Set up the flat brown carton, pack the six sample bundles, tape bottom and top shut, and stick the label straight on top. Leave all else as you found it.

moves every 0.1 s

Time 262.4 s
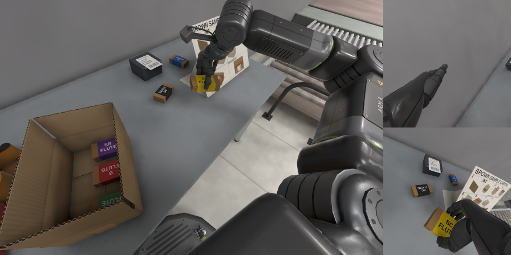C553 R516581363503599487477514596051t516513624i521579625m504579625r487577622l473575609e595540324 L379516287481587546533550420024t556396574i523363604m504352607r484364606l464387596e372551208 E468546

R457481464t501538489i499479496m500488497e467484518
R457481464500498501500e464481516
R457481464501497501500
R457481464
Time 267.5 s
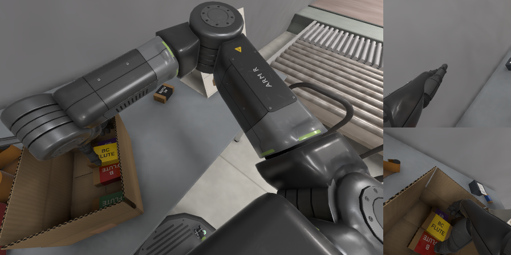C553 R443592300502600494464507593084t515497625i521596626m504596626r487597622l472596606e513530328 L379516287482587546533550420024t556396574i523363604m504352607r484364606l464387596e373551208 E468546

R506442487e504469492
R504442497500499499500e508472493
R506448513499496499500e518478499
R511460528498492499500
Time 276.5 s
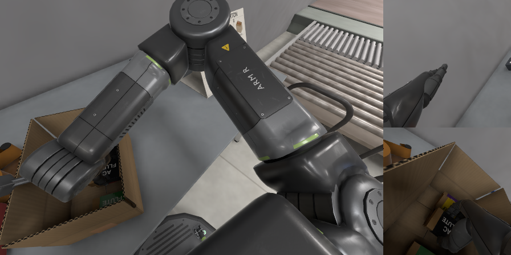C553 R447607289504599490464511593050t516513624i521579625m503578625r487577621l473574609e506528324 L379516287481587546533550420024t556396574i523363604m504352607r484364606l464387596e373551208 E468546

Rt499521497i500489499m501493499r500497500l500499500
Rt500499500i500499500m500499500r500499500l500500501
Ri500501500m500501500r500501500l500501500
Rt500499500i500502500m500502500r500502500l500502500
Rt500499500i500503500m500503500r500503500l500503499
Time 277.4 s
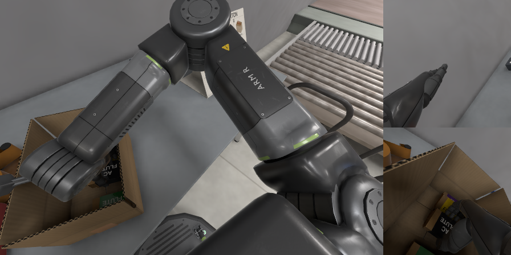C553 R447607289504599490465511593061t516508624i521585625m504583626r487583621l473584609e506528324 L379516287481587546533550420024t556396574i523363604m504352607r484364606l464387596e373551208 E468546

Rt499502500i500498500
Ri500499500
hold
Rt500501500
R501488499
R501468498e506481497
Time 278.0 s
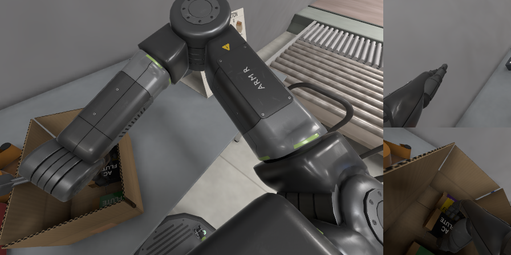C553 R447605289504599490465511593059t515510624i521583625m504583626r487584621l472586609e506527324 L379516287482587546533550420024t556396574i523363604m504352607r484364606l464387596e373551208 E468546

R503451496e512471495
R504443493e513468494
R504440493e513469492
R502439496e514471492
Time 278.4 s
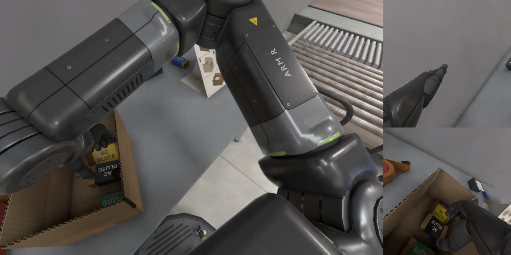C553 R448583287503599490465510593058t515510624i521583625m504583626r487584621l473586609e511514321 L379516287481587546533550420024t556396574i523363604m504352607r484364606l464387596e373551208 E468546

R502449499e512478493 L499499491499500499500
R501461500 L495497477497501498500
R501477499 L490496461494501496500
R501490499 L487495451491501494500
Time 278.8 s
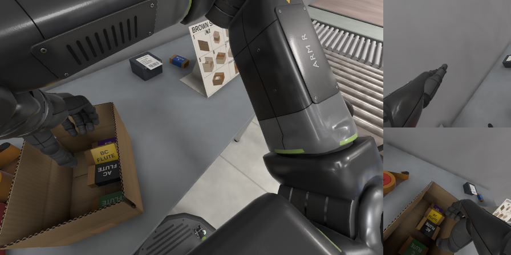C553 R448566286504599490465511593058t515510624i521583625m504583626r487584621l473586609e515506319 L376516278485589542533545417024t556396574i523363604m504352608r484364606l464387596e372550202 E468546

L486494447490502493500e500486461
L486495447489502492500e503482453
L485495446490501493500e506483453
L486494446492501494500e507488461
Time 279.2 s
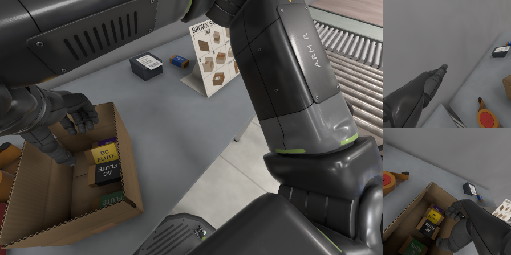C553 R448565287504599490465511593058t515510624i521583625m504583626r487584621l472586609e516506319 L371514258494595530535530411024t556396574i523363604m504352607r484364606l464387596e374544184 E468546

L490496458494501496500e506494472
L496497479
L500499496
hold
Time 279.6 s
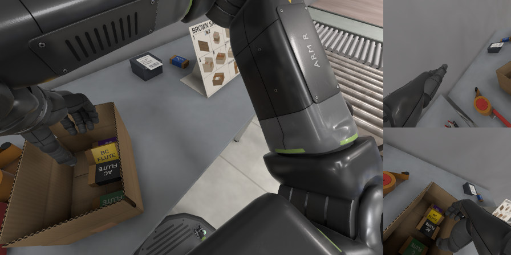C553 R448565287504599490464511593058t515510624i521583625m504583626r487584621l473586609e516506319 L367514244499597524535523409024t556396574i523363604m504352607r484364606l464387596e375542177 E468546

hold
hold
hold
L502498500
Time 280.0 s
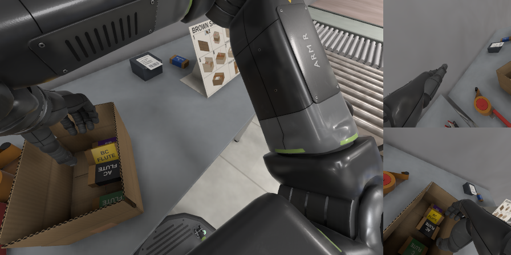C553 R448565287504599490465511593058t515510624i521583625m504583626r487584621l473586609e516506319 L367514244499597524535523409024t556396574i523363604m504352607r484364606l464387596e375542177 E468546

hold
hold
hold
B501499498
B505494491
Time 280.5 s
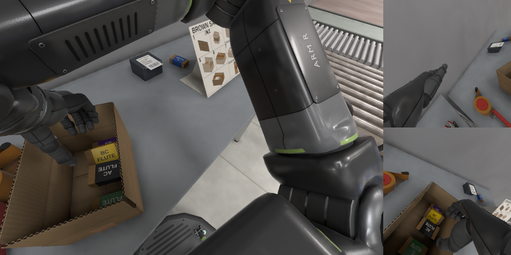C553 R448565287504599490465511593058t515510624i521583625m504583626r487584621l473586609e516506319 L367514244499597524535523409024t556396574i523363604m504352607r484364606l464387596e375542178 E468546

B511487482
B517481473
L503498506499500500500 B523474464
L501499504 B528468455
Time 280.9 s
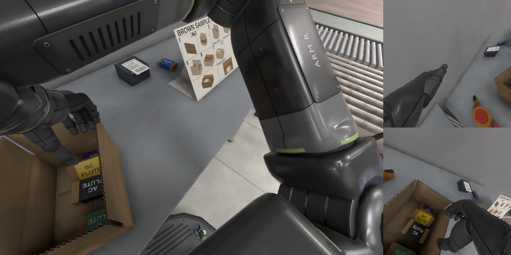C553 R449565287504599490465510593058t515510624i521583625m504583626r487584621l473586609e519506322 L368514244499597524535523409024t556396574i523363604m504352607r484364606l464387596e375542183 E468546

B532462448
R501499501 B535458442
B538453435
B540449430
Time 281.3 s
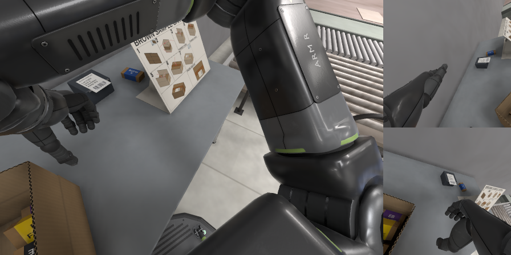C553 R448565287504599490465511593058t515510624i521583625m504583626r487584621l473586609e517506320 L368514244499597524536522409024t556396574i523363604m504352607r484364606l464387596e376542179 E468546

B542446427
B544445425
B545445424
B545444424
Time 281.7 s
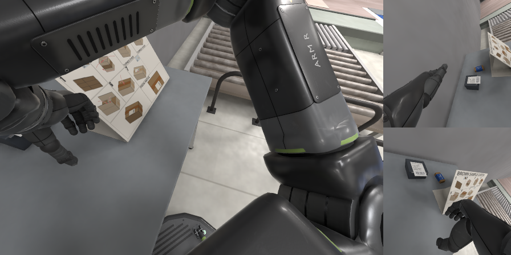C553 R448565287504599490465511593058t515510624i521583625m504583626r487584621l473586609e516506319 L368514244499597524536522409024t556396574i523363604m504352607r484364606l464387596e376542178 E468546

B543446426
B541448428
B539451432
B537454437
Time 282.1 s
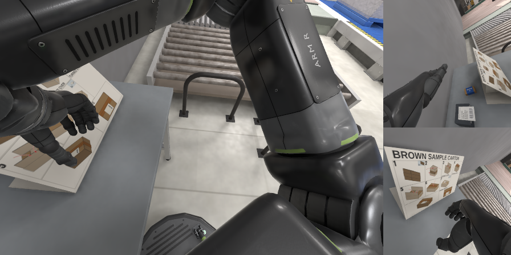C553 R448565286504599490465511593058t515510624i521583625m504583626r487584621l473586609e516506318 L368513243499597523536522409024t556396574i523363604m504352607r484364606l464387596e375542177 E468546

B534459443
B530464450
B526470459
B521476467
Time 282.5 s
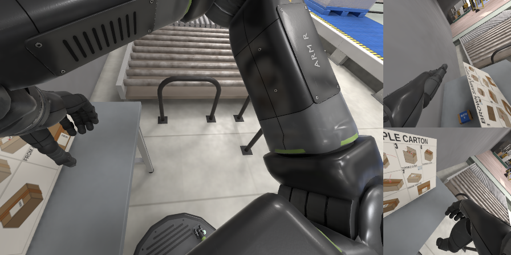C553 R448565286504599490465511593058t515510624i521583625m504583626r487584621l472586609e517506320 L367514243499597523536522409024t556396574i523363604m504352607r484364606l464387596e375542180 E468546

B515483476
B509490485
hold
hold
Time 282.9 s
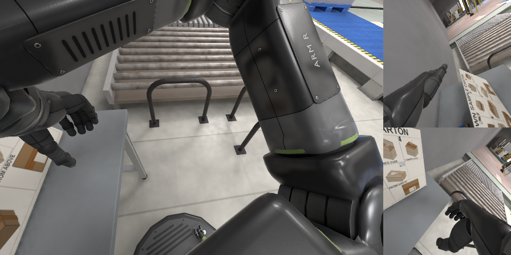C553 R448565286504599490464511593058t515510624i521583625m504583626r487584621l472586609e515506318 L367513243499597523536522409024t556396574i523363604m504352607r484364606l464387596e375542176 E468546

B500500500
Lt505503501i500502502m500501500
Lt520522514i499510508m500507505r500502502l500501500
Lt520552533i499521515m500519512r501510507l502502502
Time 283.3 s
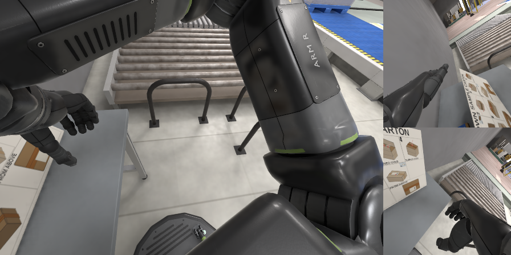C553 R448565287504599490465511593058t515510624i521583625m504583626r487584621l473586609e516506319 L367514244499597524536522409026t563400576i523365607m504354609r484364606l464388596e375542178 E468546

Lt495580546i499524515m500532515r502515510l504504504
Lt450592539m500532512r503524512l506503502
Lt444569520i499513506m500523506r502520509l506506505
Lt460537504l504504503
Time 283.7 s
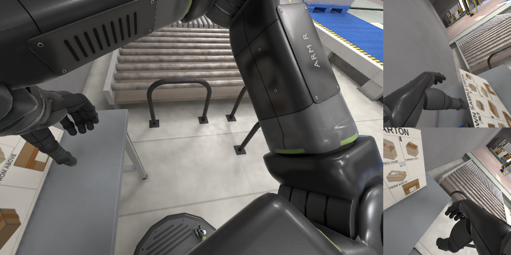C553 R448565287504599490465511593058t515510624i521583625m504583626r487584621l473586609e516506319 L367514244499597524536522409092t536496626i521390622m504390625r487388620l470393601e375542178 E468546

Lt484517497
Lt491507498
hold
Lt495499500i500502501m500501500r500501500
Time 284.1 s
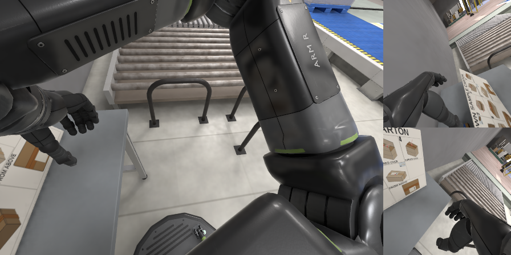C553 R448565287504599490465511593058t515510624i521583625m504583626r487584621l473586609e516506319 L367514244499597524536522409096t517512623i521394624m504393625r487393621l472395602e375542178 E468546

R510497511502499501500 L496510499499500500500t498496501i500508502m500505500r500506500l500503502
R523495530504497503500 L486529500498500499500m500505500
R533492543506496504500 L480539500497501498500t500494501m500506500r500505500l500503502
R536490546508495505500 L479539500496501497500t500497501i501500500m500501500r500504500l500504502
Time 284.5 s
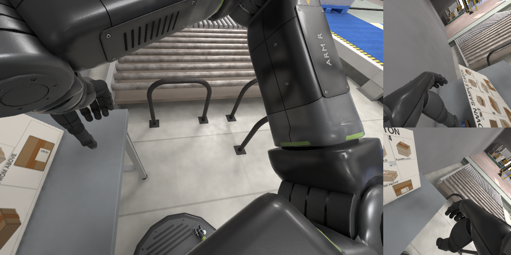C553 R456564298501600495461505592058t515510624i521583625m504583626r487584621l473586609e528507325 L362524244501598521535519408093t515508624i521402626m504399625r487399621l472398604e378546170 E468546

R535489546510494506500e560505514 L478536500496501497500t500487502i500505501m500503501
R534489545510493506500 L477534500496500497500t500498500i500501500m500502500l500501501
R534488544510494505500 L478533499496500497500t500491501i500505501m500504500l501500500
R535489545510494505500 L478534500496501497500t501482501i500509501m500507500
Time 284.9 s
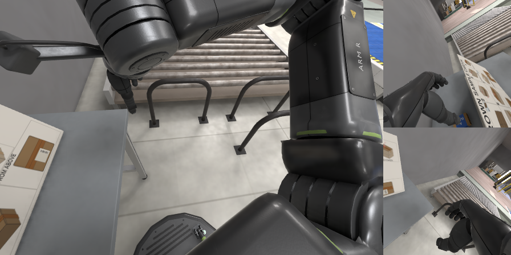C553 R469559318492599509453488587058t515510624i521583625m504583626r487584621l473586609e555512330 L352540244506599515535511407083t515500625i521404626m504402625r487401621l472401605e380547162 E468546

R535489546510494506500 L478535500496501498500t500504499i500498499m500501500
R535490546510494506500e564527493 L477537501496500498500m500498500
R534492545510493506500e561529487 L478539501496500497500
R534493545511493507500e559532482 L477544500495501497500
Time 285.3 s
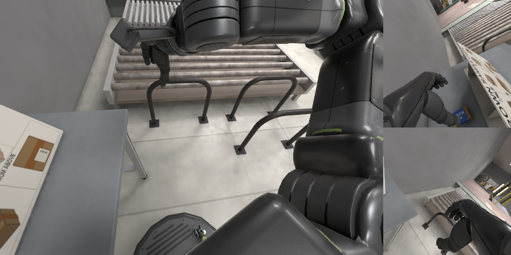C553 R481555335483596520447474581058t515510624i521583625m504583626r487584621l473586609e582523328 L343553244510599509535505406083t515501625i521403625m504403625r487401621l473401605e381548161 E468546

R533497543511493507500 L479549500495501497500
R531501539510494506500 L481552500495501497500
R527506534509495505500 L484555500496501498500
R523509529508495505500 L486555501497500498500
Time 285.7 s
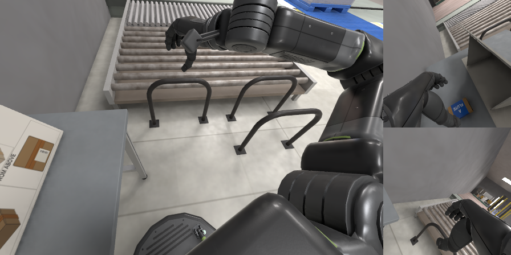C553 R494555354472591532443458570058t515510624i521583625m504583626r487584621l473586609e601537319 L334575243516599502533497406087t515504624i521402625m504402625r487401621l473401605e380550163 E468546

R519512524506496504500 L488555501497500499500
R516514521 L490554500
R510511514501500501500 L494540499
R505505506 L498519499
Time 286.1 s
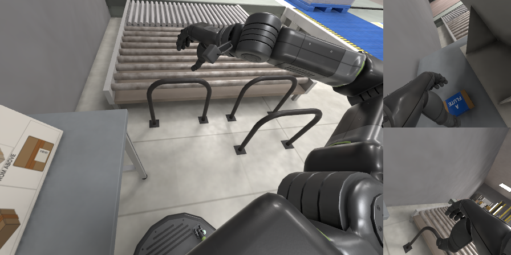C553 R501561364467587537442450564058t515510624i521583625m504583626r487584621l473586609e608543314 L329600243517598499533493406087t515504624i521402625m504402625r487401621l473401605e379554164 E468546

L500502500
hold
hold
hold
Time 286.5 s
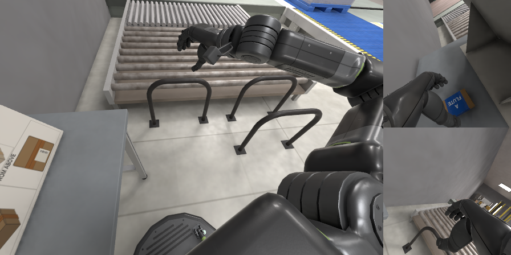C553 R501561364467587537442450564058t515510624i521583625m504583626r487584621l473586609e608543313 L329601243517599499533493406087t515504624i521402625m504402625r487401621l473401605e379554164 E468546

hold
L500498501
hold
hold
hold
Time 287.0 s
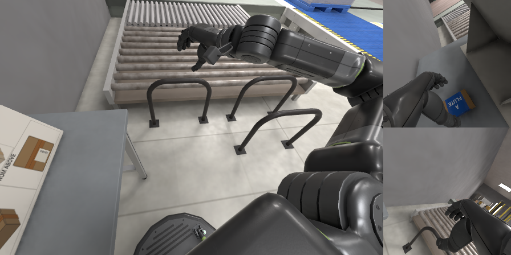C553 R501561364467587537442450564058t515510624i521583625m504583626r487584621l473586609e608543314 L328601244517599499533493406087t515504624i521402625m504402625r487401621l473401605e379554165 E468546

L503511498500499500500t500497500i500504500m500503500r500504500l500503501
L504523497t500491500i500510500m500509500r500509500l500508503
L503527497500499500500t500488500i500513500m500512500r500512500l500511503
L502524498t500489500i500513500m500512500r500512500l499512502
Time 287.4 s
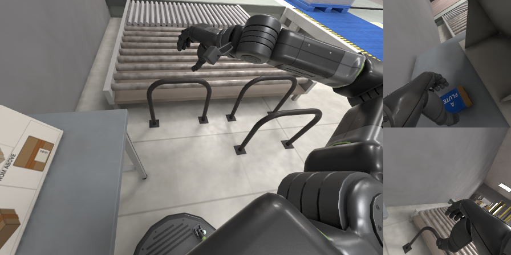C553 R501561364467587537442450564058t515510624i521583625m504583626r487584621l473586609e608543314 L329610243517599499534493406067t515495625i521413625m504411625r487412621l474414610e380554164 E468546

L502522499t500489500i500513500m500512500r500512500l499509500
L501520500t500490500i500512500m500512500r500512500
L500512500t500490500i500511500m500512500r500512500l500507499
L501505500t500495500i500502500m500500499r500504500l500502500
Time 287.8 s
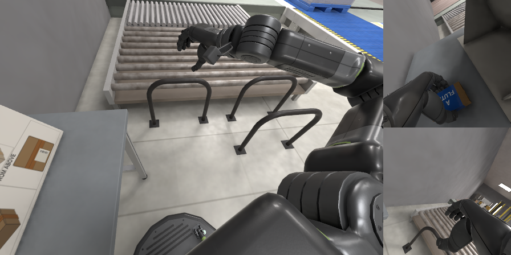C553 R501561364467587537442450564058t515510624i521583625m504583626r487584621l473586609e608543314 L329617243517599499534494406052t515490625i521423626m504422626r487423622l473422609e379556164 E468546

L501502499t501478497i500509499m500501499
Lt502462491i499515497m500505498r500504499l500499500
Lt503459489i499519496m500508498
Lt503458488i499523495m500512498r501505499l500502500
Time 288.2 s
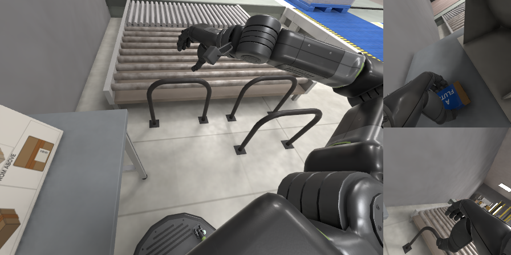C553 R501561364467587537442450564058t515510624i521583625m504583626r487584621l473586609e608543314 L329617243517599500534494406050t516487625i521422625m504422625r487422622l472423609e379556164 E468546

Li500524494l500505500
Lt502459488l500502500
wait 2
L501487500
L501473500
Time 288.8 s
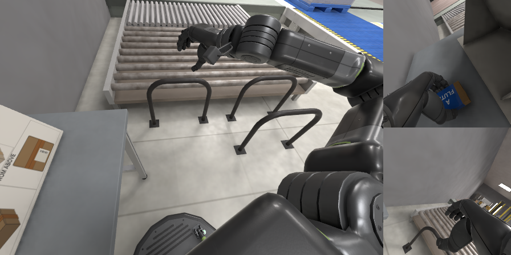C553 R501561364467587537442450564058t515510624i521583625m504583626r487584621l473586609e608543314 L330616243517599499534493406050t516487625i521423625m504422625r488423621l472424609e380555164 E468546

L500463499
L501462496
L502460489
L504458483
